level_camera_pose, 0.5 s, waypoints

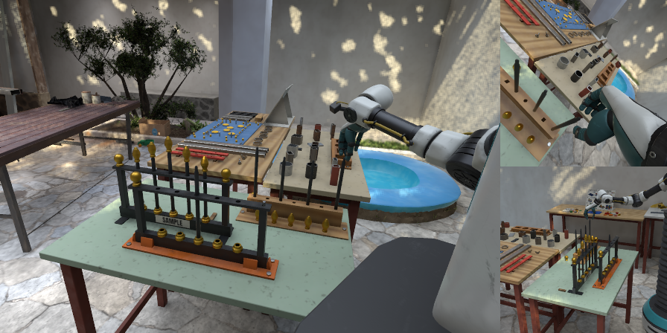R 329 308 901, -1 100 1, -1 -1 100, 33, tips 15 23 124, 21 71 126, 4 71 125, -12 71 122, -27 73 109. Base. Camera 585, 1 38 93, 100 -4 0
R582577475499600501499499600033t500500500i500500500m500500500r500500500l500500500 B500500500

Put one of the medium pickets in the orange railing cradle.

R582584475500600500499500600020t500506500i500491500m500493500r500492500l500493500
